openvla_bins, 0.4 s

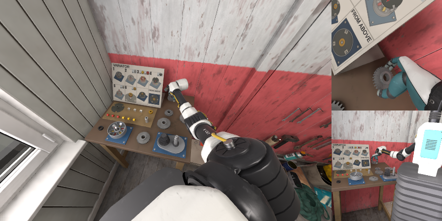R 55 -114 931, -1 64 77, -33 -73 60, 70, tips 15 4 124, 24 89 126, 6 89 125, -10 42 56, -22 42 51. Base. Head -36 48. Camera 1490, 1 -66 -75

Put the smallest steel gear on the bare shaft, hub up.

128 124 124 128 128 128 147 128 128 128 128 128 128 128 128 128 128 128 128 128 128 128 128 128 128 128 128
